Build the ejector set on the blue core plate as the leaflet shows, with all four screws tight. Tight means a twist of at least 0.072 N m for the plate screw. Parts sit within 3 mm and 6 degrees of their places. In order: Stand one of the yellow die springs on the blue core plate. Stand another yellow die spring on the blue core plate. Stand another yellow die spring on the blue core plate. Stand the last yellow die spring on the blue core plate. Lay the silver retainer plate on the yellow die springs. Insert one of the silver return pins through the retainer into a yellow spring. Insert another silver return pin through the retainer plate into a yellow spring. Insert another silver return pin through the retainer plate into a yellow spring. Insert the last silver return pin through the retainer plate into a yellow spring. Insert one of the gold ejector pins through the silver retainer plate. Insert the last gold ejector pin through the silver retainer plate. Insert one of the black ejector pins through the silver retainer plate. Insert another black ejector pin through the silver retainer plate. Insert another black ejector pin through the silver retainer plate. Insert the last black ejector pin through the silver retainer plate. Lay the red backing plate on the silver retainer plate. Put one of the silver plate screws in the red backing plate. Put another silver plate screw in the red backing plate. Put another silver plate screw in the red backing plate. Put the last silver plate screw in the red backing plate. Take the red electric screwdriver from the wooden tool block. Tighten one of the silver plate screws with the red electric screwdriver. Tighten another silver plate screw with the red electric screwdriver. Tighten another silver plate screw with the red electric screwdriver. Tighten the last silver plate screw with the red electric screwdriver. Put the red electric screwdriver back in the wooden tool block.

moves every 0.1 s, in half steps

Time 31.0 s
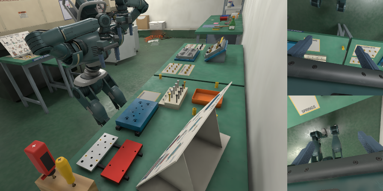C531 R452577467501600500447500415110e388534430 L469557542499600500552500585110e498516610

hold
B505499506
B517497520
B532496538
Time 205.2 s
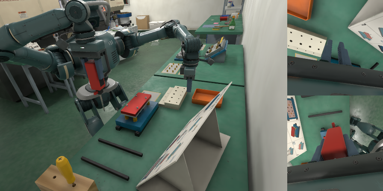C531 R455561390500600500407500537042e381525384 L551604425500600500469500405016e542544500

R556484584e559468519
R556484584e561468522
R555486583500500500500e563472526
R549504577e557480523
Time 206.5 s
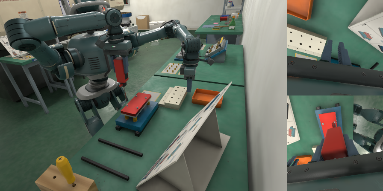C531 R473570417500600500407500537042e403519390 L551604425500600500469500405016e542544500

hold
R500506497
R503516494
R503518494
R503512497
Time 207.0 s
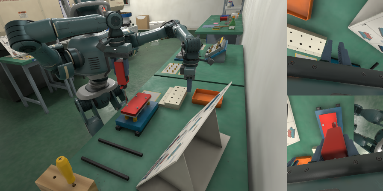C531 R474573416500600500407500537042e404520389 L551604425500600500469500405016e542544500

R501508499
R500508500
R500512500
R500514500
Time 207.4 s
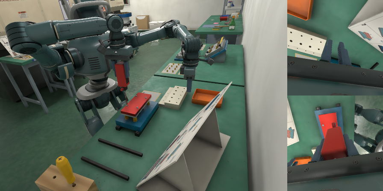C531 R474575416500600500407500537042e404521389 L550604425500600500469500405016e542544500

hold
R501512499
hold
hold
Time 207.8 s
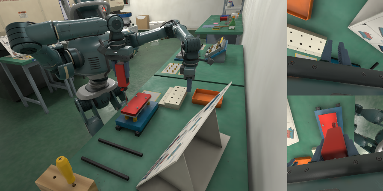C531 R474575416500600500407500537042e404521389 L550604425500600500469500405016e542544500

hold
hold
hold
hold
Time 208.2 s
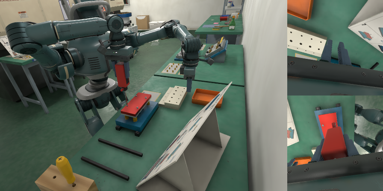C531 R474576416500600500407500537042e404521389 L550604425500600500469500405016e542544500

R499512499
hold
hold
R501512499
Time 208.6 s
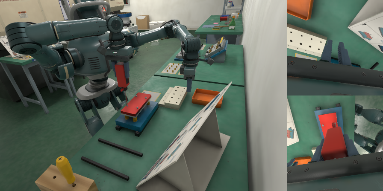C531 R474576416500600500407500537042e404521389 L550604425500600500469500405016e542544500

hold
hold
hold
hold
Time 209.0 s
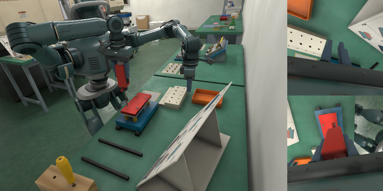C531 R474576416500600500407500537042e404521389 L550604425500600500469500405016e542544500

hold
hold
hold
hold
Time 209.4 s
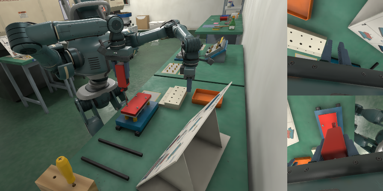C531 R474576416500600500407500537042e404521389 L550604425500600500469500405016e542544500

hold
hold
R500510497
hold
